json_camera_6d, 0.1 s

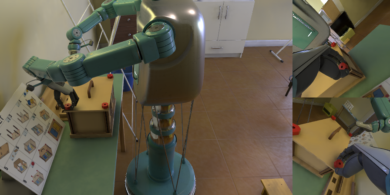R -367 -117 1345, 1 82 57, -1 57 -82, 23, tips 13 28 123, 24 66 125, 6 66 125. L -356 38 1123, 1 82 57, -100 3 -2, 22, tips 19 -28 124, 23 -65 125, 6 -65 125. Base. Camera 1597, -1 -82 -57
{"right": {"position": [-0.367, -0.117, 1.345], "rotation": [1.000, -0.002, -0.015, -0.011, 0.572, -0.820], "gripper": 0.023, "thumb": [0.013, 0.028, 0.123], "index": [0.024, 0.066, 0.125], "middle": [0.006, 0.066, 0.125]}, "left": {"position": [-0.356, 0.038, 1.123], "rotation": [0.036, 0.569, -0.821, -0.999, 0.029, -0.025], "gripper": 0.022, "thumb": [0.019, -0.028, 0.124], "index": [0.023, -0.065, 0.125], "middle": [0.006, -0.065, 0.125]}, "base": [0.000, 0.000, 0.000]}

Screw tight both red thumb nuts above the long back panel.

{"right": {"position": [-0.367, -0.118, 1.346], "rotation": [0.977, -0.131, 0.170, 0.215, 0.558, -0.802], "gripper": 0.008, "thumb": [0.022, 0.043, 0.119], "index": [0.022, 0.058, 0.123], "middle": [0.006, 0.059, 0.122]}, "left": {"position": [-0.356, 0.038, 1.124], "rotation": [0.260, 0.549, -0.794, -0.965, 0.156, -0.209], "gripper": 0.007, "thumb": [0.009, -0.043, 0.119], "index": [0.023, -0.061, 0.123], "middle": [0.006, -0.058, 0.122]}, "base": [0.000, 0.000, 0.000]}
